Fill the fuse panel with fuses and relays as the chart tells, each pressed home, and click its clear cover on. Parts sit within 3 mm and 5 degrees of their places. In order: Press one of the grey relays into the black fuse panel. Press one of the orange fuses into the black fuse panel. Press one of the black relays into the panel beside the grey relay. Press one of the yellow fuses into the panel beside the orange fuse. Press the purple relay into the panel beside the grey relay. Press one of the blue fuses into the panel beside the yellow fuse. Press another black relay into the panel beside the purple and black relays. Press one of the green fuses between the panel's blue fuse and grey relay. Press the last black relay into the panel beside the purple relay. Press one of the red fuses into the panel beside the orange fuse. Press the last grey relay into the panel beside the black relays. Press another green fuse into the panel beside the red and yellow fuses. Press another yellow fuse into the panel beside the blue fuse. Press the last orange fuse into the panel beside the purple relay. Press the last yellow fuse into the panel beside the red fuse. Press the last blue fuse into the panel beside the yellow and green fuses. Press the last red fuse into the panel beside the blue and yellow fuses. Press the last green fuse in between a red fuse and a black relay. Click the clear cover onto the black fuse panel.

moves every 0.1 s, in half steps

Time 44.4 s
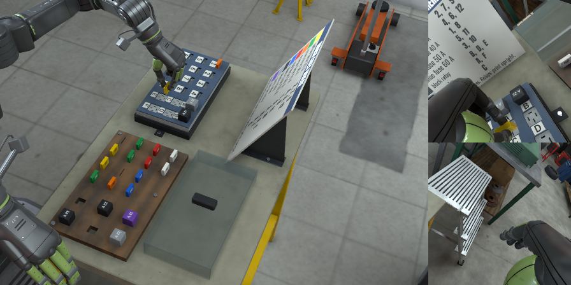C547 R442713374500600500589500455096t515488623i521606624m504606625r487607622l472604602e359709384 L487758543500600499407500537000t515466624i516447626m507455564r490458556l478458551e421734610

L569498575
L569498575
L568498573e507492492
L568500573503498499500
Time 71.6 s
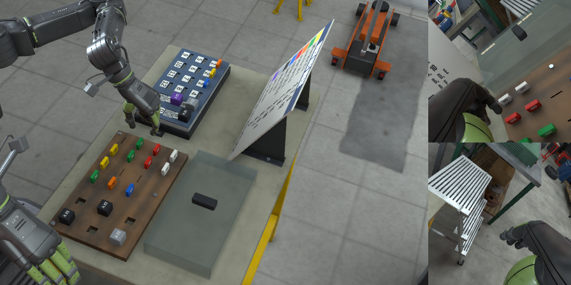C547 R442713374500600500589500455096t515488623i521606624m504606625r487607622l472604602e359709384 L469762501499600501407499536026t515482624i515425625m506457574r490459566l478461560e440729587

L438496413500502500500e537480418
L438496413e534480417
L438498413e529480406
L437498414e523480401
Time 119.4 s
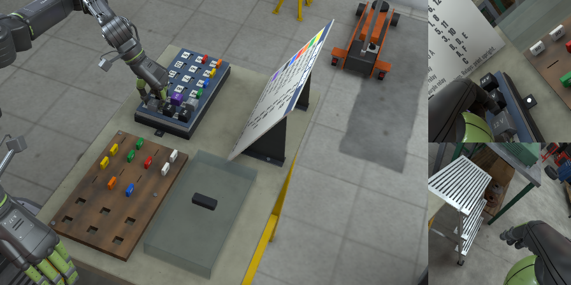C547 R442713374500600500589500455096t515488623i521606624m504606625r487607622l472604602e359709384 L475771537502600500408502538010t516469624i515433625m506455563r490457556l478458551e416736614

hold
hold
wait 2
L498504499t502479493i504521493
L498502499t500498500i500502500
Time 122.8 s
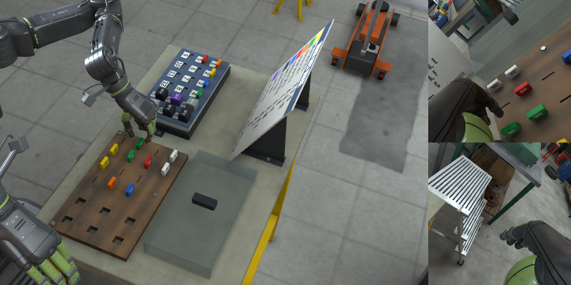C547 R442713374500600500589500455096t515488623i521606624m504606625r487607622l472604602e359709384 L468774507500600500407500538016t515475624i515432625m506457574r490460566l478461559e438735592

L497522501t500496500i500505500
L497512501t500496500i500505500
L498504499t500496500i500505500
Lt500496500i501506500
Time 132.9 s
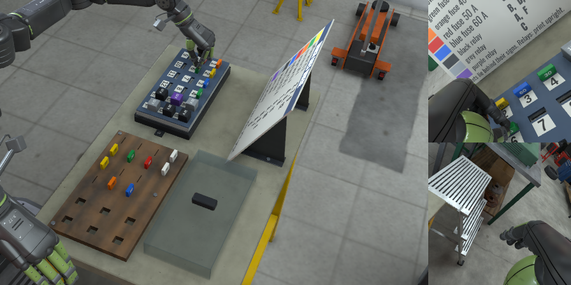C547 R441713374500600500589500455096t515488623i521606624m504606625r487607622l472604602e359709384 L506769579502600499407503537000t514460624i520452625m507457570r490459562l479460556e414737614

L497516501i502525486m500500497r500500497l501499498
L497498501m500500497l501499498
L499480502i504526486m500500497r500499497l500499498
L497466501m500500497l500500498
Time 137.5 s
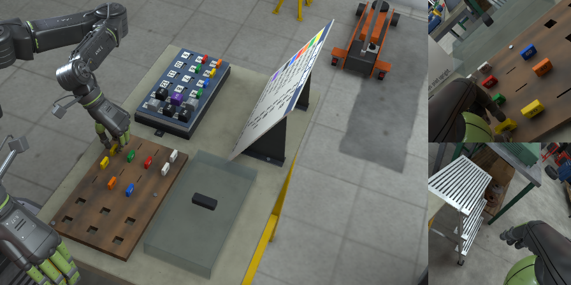C547 R442714374500600500589500455096t515488623i521606624m504606625r487607622l472604602e359709384 L452778500500600501408500538005t515468624i516440626m507456574r490460566l479461559e442739585

Lt500497500i500505500
Lt500497500i501505500
Lt500497500i501505500
Lt500497501i501505500
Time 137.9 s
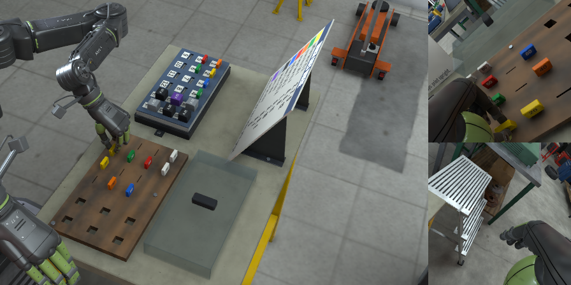C547 R442713374500600500589500455096t515488623i521606624m504606625r487607622l472604602e359709384 L452778500500600501408500538001t515466624i516444626m507456574r490460566l479461559e442740585

Lt500498499i500505498
Lt500494498i501509497m500500498r500499498l500499499
L498498499t501489496i502512495m500500497r500500497l501500497
L498482499m500500497
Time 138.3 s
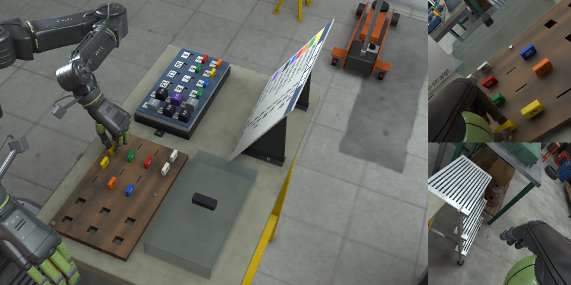C547 R442714374500600500589500455096t515488623i521606624m504606625r487607622l472604602e359709384 L452777500500600501408500538000t515465624i516446626m507456572r491460564l479461557e442740585

L499462502t501488496i502512495m500500497r500500497l501499497e503478499
L502442505m500500497r500500497l501500497e499468504
L507432514i502511496m500500497
L523432535500498500500i502512496m500500497r499500497l500500498
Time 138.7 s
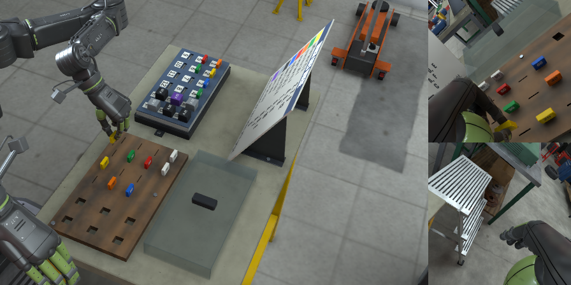C547 R442714374500600500589500455096t515488623i521606624m504606625r487607622l472604602e358709383 L454765502500600501408500538000t515465624i517445626m507456568r491460561l480461554e442734585

L540440555
L551462572m500500497r500499497l500499498
L554482580
L558494581500498500500t502489497m500500497r500499498l500499498
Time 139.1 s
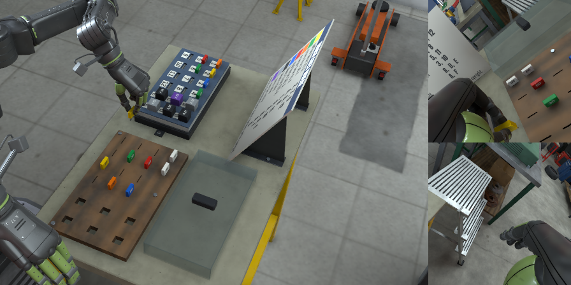C547 R442713374500600500589500455096t515488623i521606624m504606625r487607622l472604602e358709384 L465758518500600500407500538000t515464624i516445626m507456565r491459558l479460552e433733598

L558498581
L558500581
L556498581499498497500m500499499r500499499l500499499
L558498581
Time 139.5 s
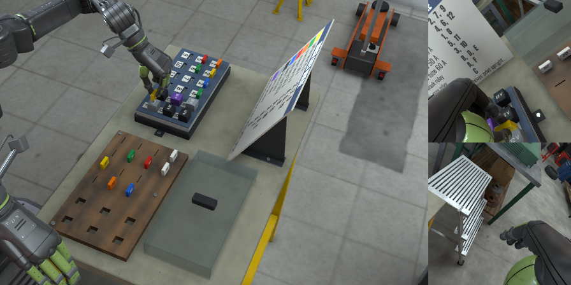C547 R442713374500600500589500455096t515488623i521606624m504606625r487607622l472604602e359709384 L479758536500600500407501536000t515464624i516446626m507456563r490459557l478459551e423735608

L556498581
L556498581500498500500r499498499
L556498581
L556500581
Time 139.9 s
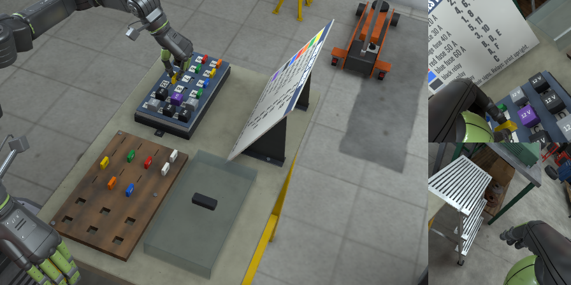C547 R442713374500600500589500455096t515488623i521606624m504606625r487607622l472604602e359709384 L492758555500600499407500535000t515464624i516446626m507455563r490457556l478458550e417736613

L553504577501498498500
L543512565
L533518548
L517520526
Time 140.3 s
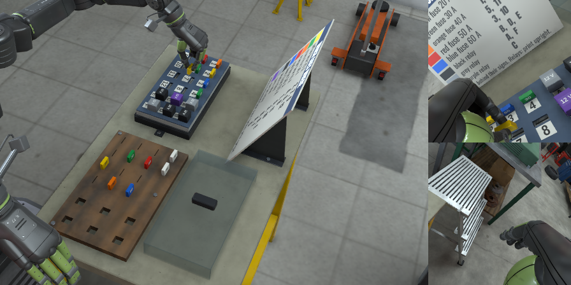C547 R442713374500600500589500455096t515488623i521606624m504606625r487607622l472604602e359709384 L501762568500600499406501535000t515464624i516446626m507455563r490457556l478458550e416736613

L503520508
L498510499
hold
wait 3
L496496499
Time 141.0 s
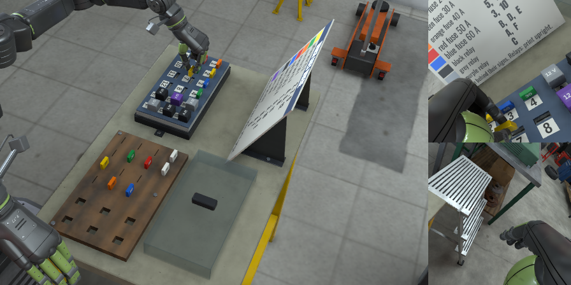C547 R442713374500600500589500455096t515488623i521606624m504606625r487607622l472604602e359709384 L501764568501600499406501535000t515464624i516446626m507455563r490457556l478458550e416736614

L494496498
hold
hold
L498496499t503489497
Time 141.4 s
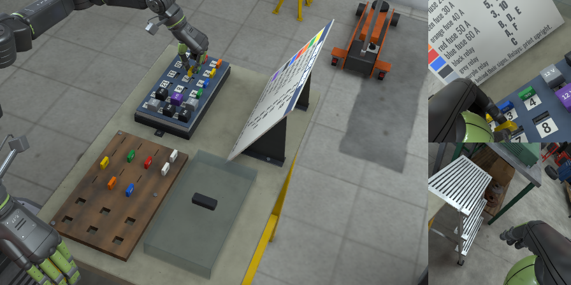C547 R442713374500600500589500455096t515488623i521606624m504606625r487607622l472604602e359709384 L501764568501600499406501535000t515464624i516446626m507455563r490457556l478458550e415736614

hold
L498500499
L500506500
L500514500
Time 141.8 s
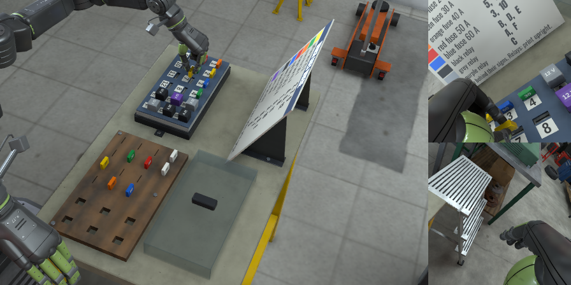C547 R442713374500600500589500455096t515488623i521606624m504606625r487607622l472604602e359709384 L501765568501600499406501535000t515464624i516446626m507455563r490457556l478458550e415736614

L498520499
L496522500
L496518500
L498510499
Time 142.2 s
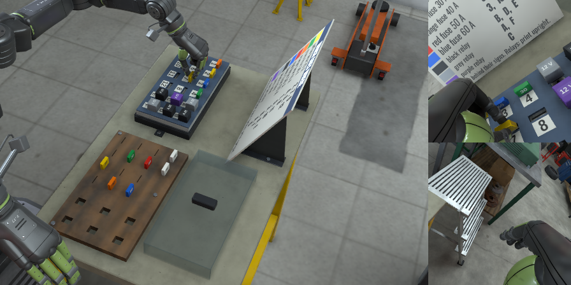C547 R442713374500600500589500455096t515488623i521606624m504606625r487607622l472604602e359709384 L501769568501600499406501535000t515464624i516446626m507455563r490457556l478458550e414737615

L498506499
hold
hold
L497508501t503480492i504520491m500500501r500501501l500500501
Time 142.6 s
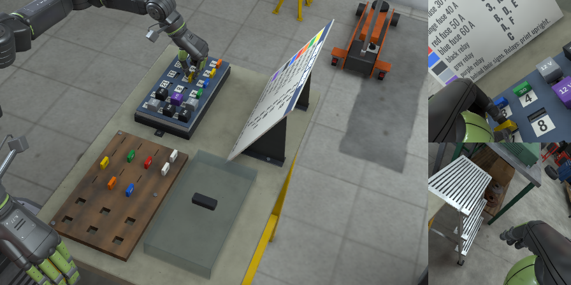C547 R442713374500600500589500455096t515488623i521606624m504606625r487607622l472604602e359709384 L502770568501600499406501535000t515464624i516446626m507455563r490457556l478458550e414737614

L497512503t505468485i507531483
L497524503t506465482i508535479r500500501
L497534503t506465482i508536479r500499500
L495538502t505465482m500500499r500499499
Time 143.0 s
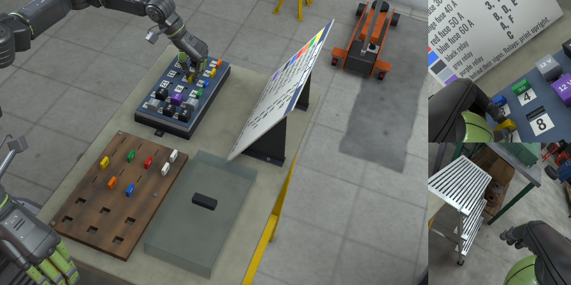C547 R442713374500600500589500455096t515488623i521606624m504606625r487607622l472604602e359709384 L501772568502600499406502534000t515463624i516446626m507455564r490457557l478458551e414737615

L497534503t504466482i508536478
L497536503
L497532503
L497518501
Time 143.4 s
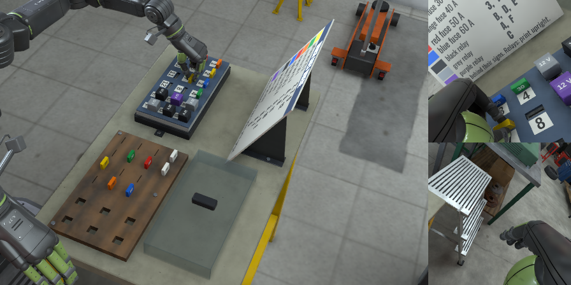C547 R441713374500600500589500455096t515488623i521606624m504606625r487607622l472604602e359709384 L501772568503600498406504534000t515462623i516446626m507455563r490457556l478458551e413737615

L499504502
L499500502
hold
L497502501
hold
